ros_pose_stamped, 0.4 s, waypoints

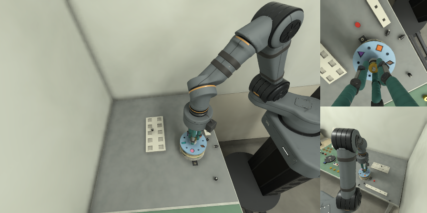R 485 4 106, 0 -1 -100, -99 -14 0, 23. Base. Camera 597 338 711, 3 -67 -74, -100 5 -9
pose: {position: {x: 0.4852, y: 0.0037, z: 0.1056}, orientation: {x: 0.756, y: -0.654, z: 0.004, w: 0.001}}
gripper: {position: 0.0233}
base: {forward: 0.0000, left: 0.0000, turn_left: 0.000}

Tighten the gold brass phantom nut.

pose: {position: {x: 0.4845, y: 0.0050, z: 0.1056}, orientation: {x: 0.400, y: -0.916, z: 0.001, w: -0.003}}
gripper: {position: 0.0137}
base: {forward: 0.0000, left: 0.0001, turn_left: 0.000}
